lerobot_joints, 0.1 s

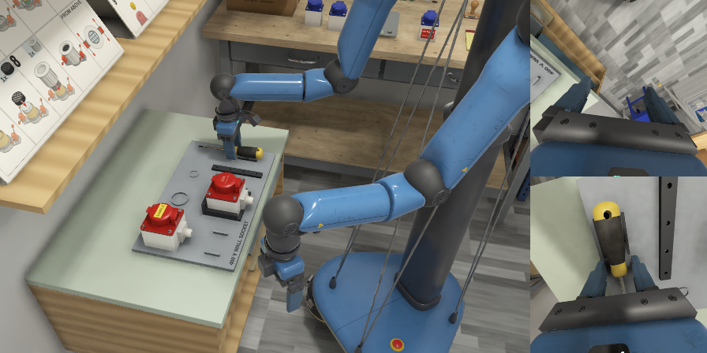R joints 25 7 86 1 -97 17, 431 -373 29, -5 5 -100, 67 74 0, 45. L joints -5 22 81 0 -104 5, 568 172 123, 0 0 -100, 0 100 0, 94. Torso joints 845. Base. Camera 868 694 1025, -33 -64 -69, -89 46 -1
{"right_j1.pos": 24.9, "right_j2.pos": 7.0, "right_j3.pos": 85.8, "right_j4.pos": 1.2, "right_j5.pos": -96.7, "right_j6.pos": 17.4, "right_grip.pos": 48, "left_j1.pos": -5.1, "left_j2.pos": 22.4, "left_j3.pos": 81.2, "left_j4.pos": -0.2, "left_j5.pos": -103.6, "left_j6.pos": 5.1, "left_grip.pos": 100, "t1.pos": 845.0, "forward.pos": 0.0, "left.pos": 0.0, "turn_left.pos": 0.0}

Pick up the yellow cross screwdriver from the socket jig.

{"right_j1.pos": 24.9, "right_j2.pos": 7.0, "right_j3.pos": 85.7, "right_j4.pos": 1.2, "right_j5.pos": -96.7, "right_j6.pos": 17.4, "right_grip.pos": 5, "left_j1.pos": -5.1, "left_j2.pos": 22.4, "left_j3.pos": 81.2, "left_j4.pos": -0.2, "left_j5.pos": -103.6, "left_j6.pos": 5.1, "left_grip.pos": 100, "t1.pos": 845.0, "forward.pos": -0.1, "left.pos": 0.1, "turn_left.pos": 0.0}
